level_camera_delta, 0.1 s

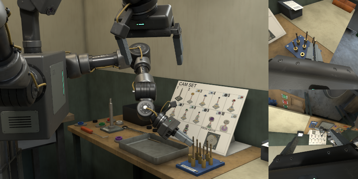R 41 49 699, 20 82 54, -94 0 35, 110. L 198 397 1115, 78 53 -34, -40 0 -92, 5. Base. Camera 502, 0 17 99, 100 3 0

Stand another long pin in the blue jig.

R500500500 L500506500500500500495
